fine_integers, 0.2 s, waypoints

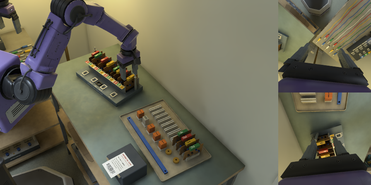R 486 -403 151, 0 0 -100, -88 48 0, 55. L 443 217 266, 0 0 -100, 0 100 0, 94. Base. Camera -435 -858 1018, 66 29 -69, 40 -91 0
48607,-40290,15107,15992,-27004,12,5469,44328,21674,26615,21,-31415,14,9400,0,0,0

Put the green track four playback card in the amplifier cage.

45110,-46816,14546,15413,-27339,13,5469,44318,21691,26613,21,-31419,2,9400,23,0,-3
